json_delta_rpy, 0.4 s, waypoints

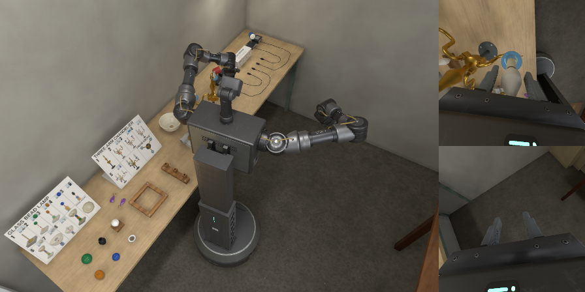R 538 -481 328, 57 -29 -77, -47 -88 -1, 46. L 574 223 305, 2 3 -100, -53 -85 -3, 55. Base. Camera -828 -419 1752, 52 28 -80, 43 -90 -4

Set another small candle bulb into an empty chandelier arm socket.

{"left": {"position": {"x": -1.9, "y": 3.0, "z": 27.5}, "rotation": {"roll": -0.5, "pitch": -0.6, "yaw": -1.3}}}
